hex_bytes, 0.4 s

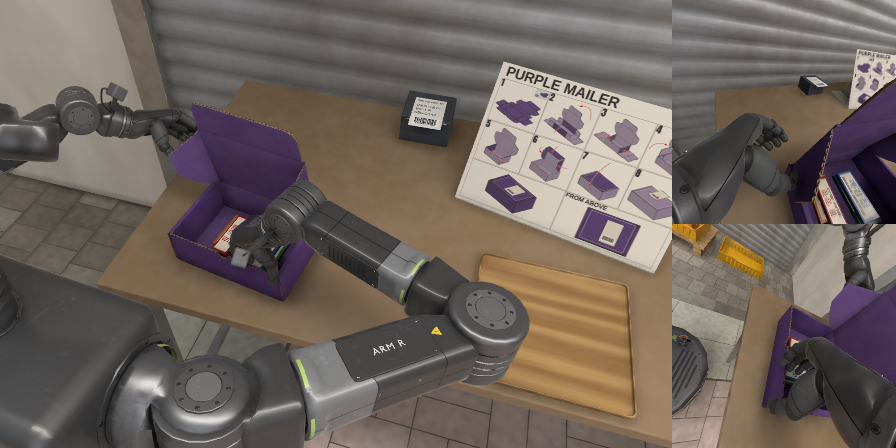R -133 775 603, 4 100 -4, -76 6 64, 51, tips 15 13 124, 21 80 125, 5 78 125, -13 80 122, -28 83 110. L -275 715 848, 65 70 -30, -42 1 -91, 49, tips 13 -17 124, 21 -80 125, 4 -80 126, -12 -81 121, -28 -83 109. Base. Camera 1651, 0 74 68, 100 -1 0

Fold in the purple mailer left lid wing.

8008008008008008006478008008008008008007F08167FD80080080080080080095383C9307E6A2C80272B81580880980080F80080080080080080F80080080F800800800800
